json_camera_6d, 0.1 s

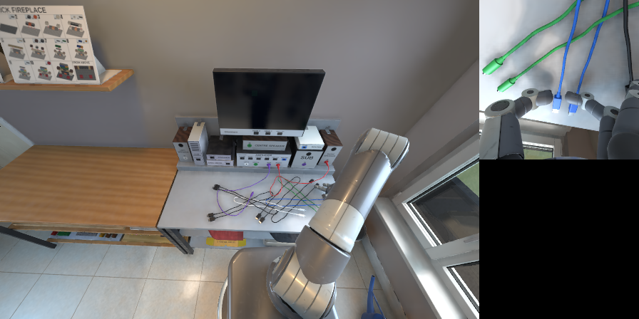R 556 271 982, 6 66 75, -18 -73 66, 19, tips 0 -23 158, 30 125 157, 0 20 160, -30 124 157. Base. Camera 921, 0 -68 -74
{"arm": {"position": [0.556, 0.271, 0.982], "rotation": [-0.981, 0.180, -0.074, -0.184, -0.730, 0.658], "gripper": 0.019, "thumb": [0.000, -0.023, 0.158], "index": [0.030, 0.125, 0.157], "middle": [0.000, 0.020, 0.160], "ring": [-0.030, 0.124, 0.157]}, "base": [0.000, 0.000, 0.000]}

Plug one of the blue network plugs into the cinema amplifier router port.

{"arm": {"position": [0.557, 0.276, 0.990], "rotation": [-0.981, 0.182, -0.071, -0.183, -0.732, 0.656], "gripper": 0.020, "thumb": [0.000, -0.022, 0.158], "index": [0.030, 0.124, 0.157], "middle": [0.000, 0.020, 0.160], "ring": [-0.030, 0.124, 0.157]}, "base": [0.000, 0.000, 0.000]}
